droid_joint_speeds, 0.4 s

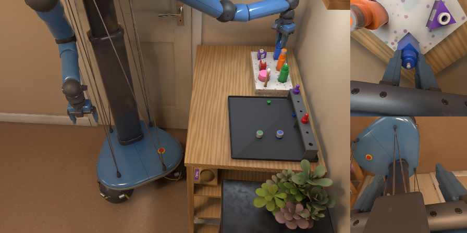R joints 8 -42 128 0 -94 12, 147 -225 807, -14 2 -99, -35 -94 3, 94. L joints 79 49 47 0 -96 17, 202 821 945, 0 0 -100, -100 -10 0, 27. Torso joints 717. Base. Camera 1224 -178 1821, -65 25 -72, 40 92 -5

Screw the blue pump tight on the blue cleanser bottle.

[0.00, 0.00, 0.00, 0.00, 0.00, 0.00, 0.00, 0.00, 0.00, 0.00, 0.00, 0.01, -2.24, 0.80, 0.000, 0.000, 0.000, 0.000]
